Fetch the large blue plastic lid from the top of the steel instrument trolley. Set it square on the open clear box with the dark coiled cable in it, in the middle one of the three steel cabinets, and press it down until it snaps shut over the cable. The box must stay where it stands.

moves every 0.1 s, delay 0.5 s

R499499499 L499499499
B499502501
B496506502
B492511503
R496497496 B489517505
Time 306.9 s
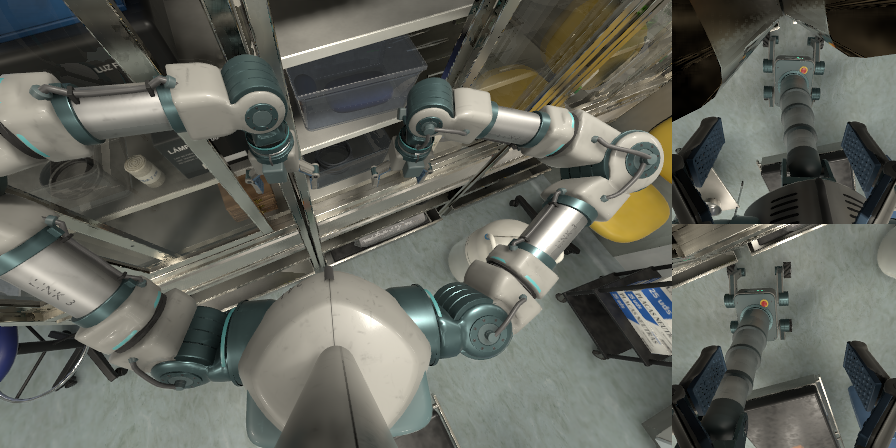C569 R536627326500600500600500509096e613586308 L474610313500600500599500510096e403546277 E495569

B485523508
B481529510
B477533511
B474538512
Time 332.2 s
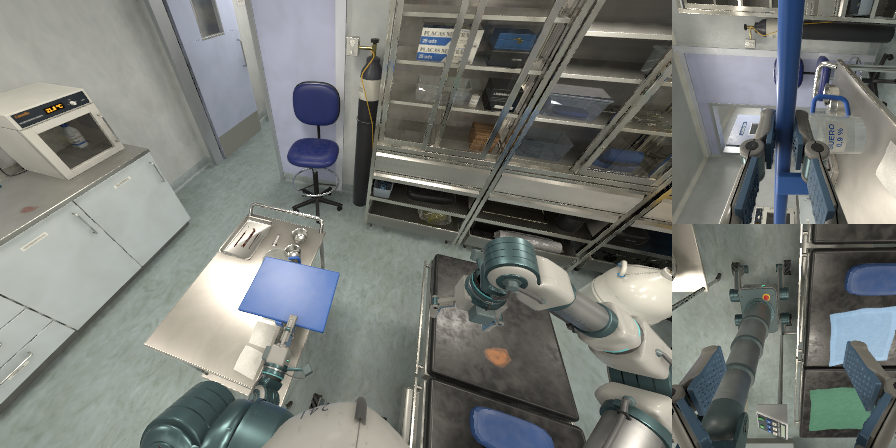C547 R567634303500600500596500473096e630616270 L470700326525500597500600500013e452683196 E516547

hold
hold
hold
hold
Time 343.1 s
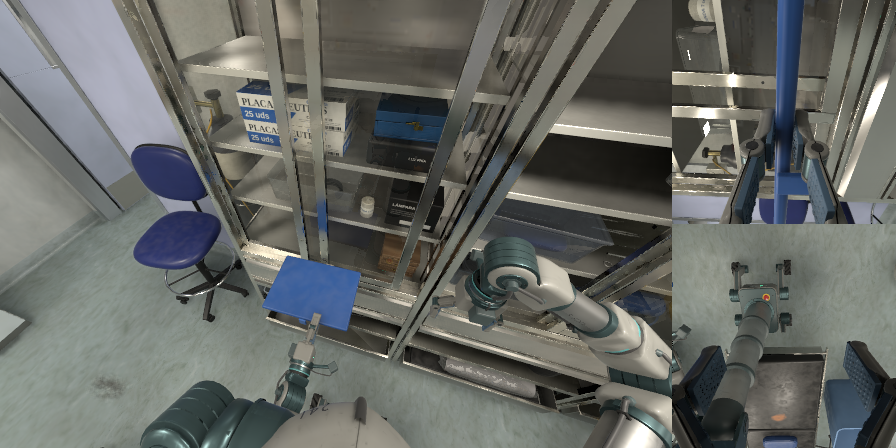C547 R567634302500600500596500473096e630616270 L484701328527500596500600500013e453685199 E516547

B501425501
B501427501
B500428501
B500430501
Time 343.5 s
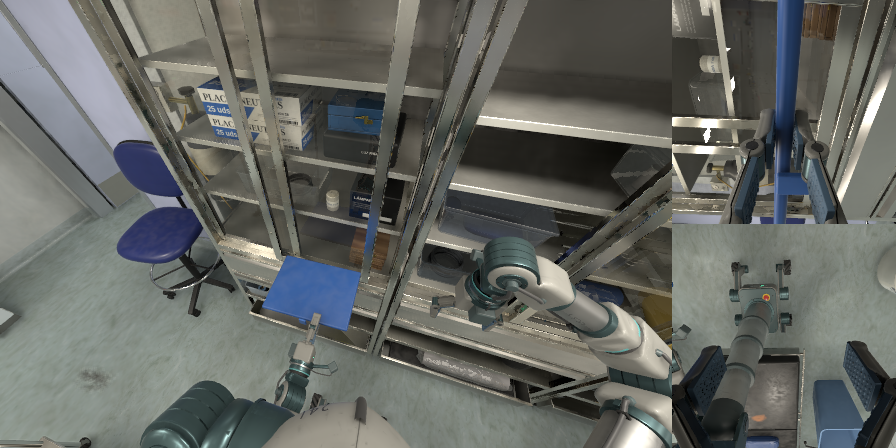C547 R567634302500600500596500473096e629616270 L483701328527500596500600500013e452685199 E516547

B500432501
B500434501
B500438501
B501439501
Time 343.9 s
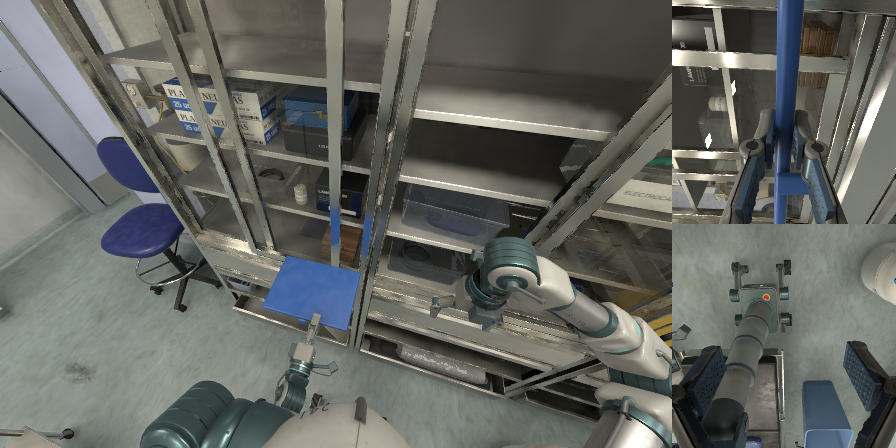C547 R567634302500600500596500473096e629616270 L483701328527500596500600500013e452685199 E516547

B501442501
B500446501
B500449501
B500453501
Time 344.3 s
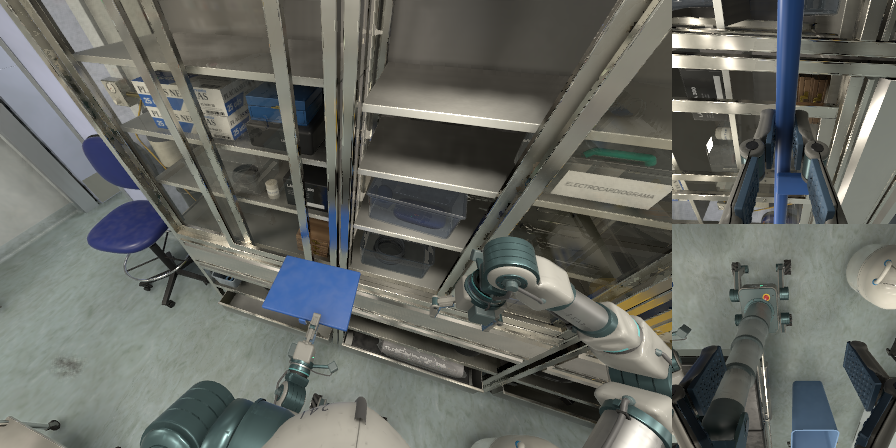C547 R566634303500600500596500473096e628616271 L482701328527500596500600500013e451685200 E516547

B500456501
B500460501
B500465500
B500469500
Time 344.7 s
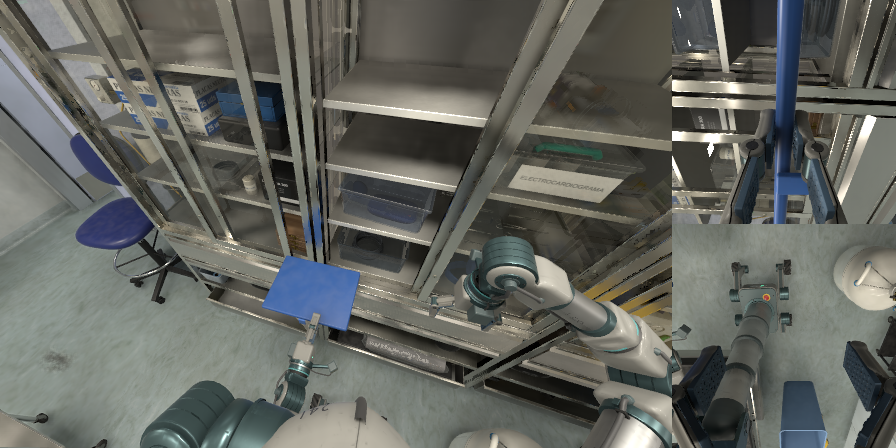C547 R566634303500600500596500473096e628616271 L482701328527500596500600500013e450685199 E516547

B500473501
B500477501
B500482500
B500487500
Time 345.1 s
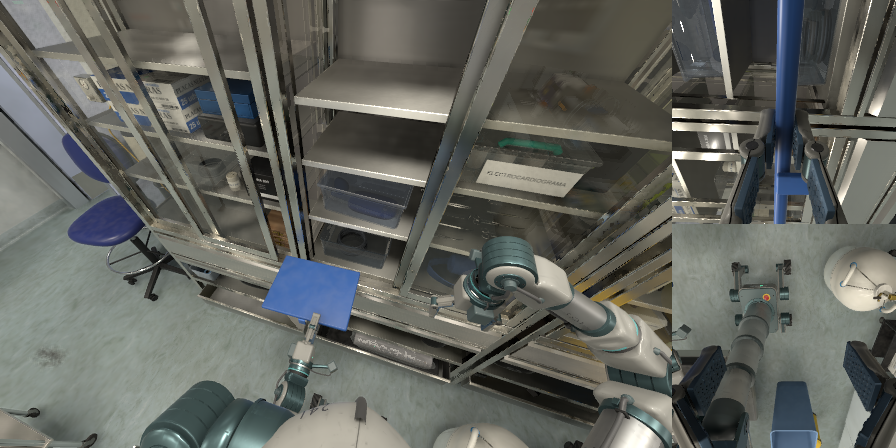C547 R566634303500600500596500473096e627616271 L482701328527500596500600500013e450685200 E516547

B500492500
B500496500
hold
hold
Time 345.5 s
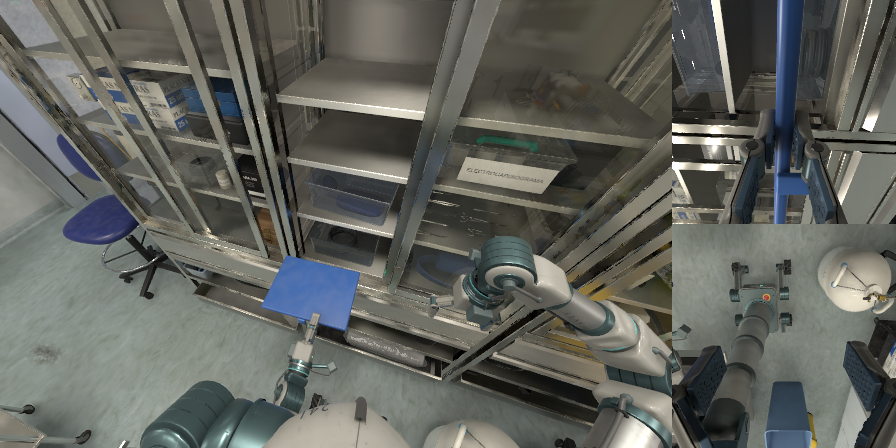C547 R565634303500600500596500473096e627616272 L482701328527500596500600500013e450685200 E516547

hold
hold
hold
L505499496500501500500
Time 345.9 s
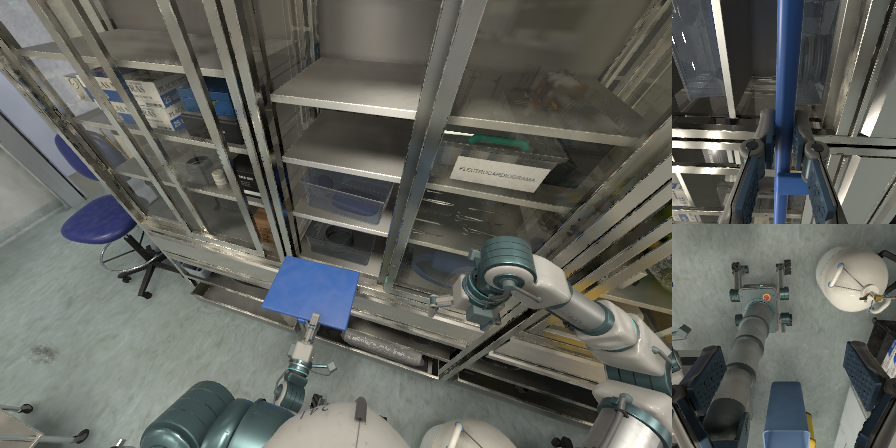C547 R565634303500600500596500473096e627615272 L482701328527500596500600500013e450685200 E516547

L509498493499502500500
L513494495499502501500
L517488500499503501500
L515477512
